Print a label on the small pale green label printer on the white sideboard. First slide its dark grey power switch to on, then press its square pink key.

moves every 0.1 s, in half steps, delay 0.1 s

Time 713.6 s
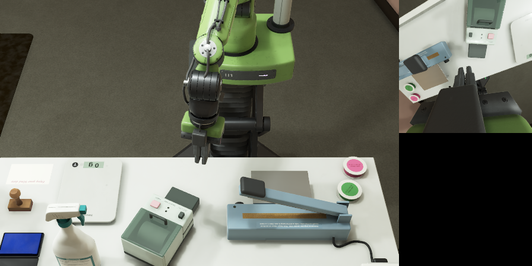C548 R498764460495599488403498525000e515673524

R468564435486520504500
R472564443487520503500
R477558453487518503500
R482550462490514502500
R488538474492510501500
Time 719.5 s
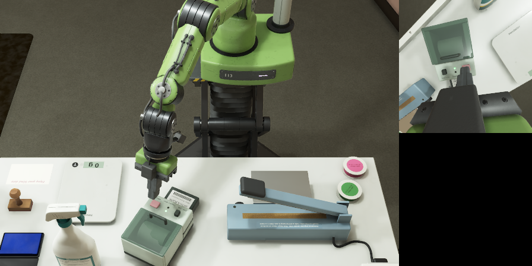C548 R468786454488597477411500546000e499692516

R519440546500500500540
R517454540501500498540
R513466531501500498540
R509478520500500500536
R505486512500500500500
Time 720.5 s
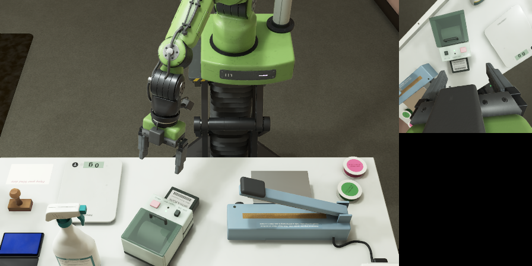C548 R473770465488597477411500546094e504675526

hold
hold
hold
hold
hold
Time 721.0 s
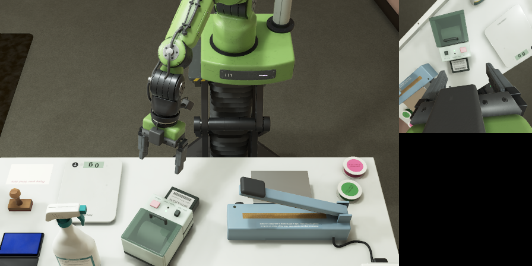C548 R473770465488597477411500546094e504675526

hold
hold
hold
hold
hold
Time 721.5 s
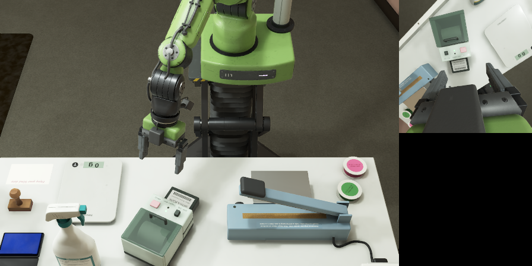C548 R473770465488597477411500546094e504675526

done
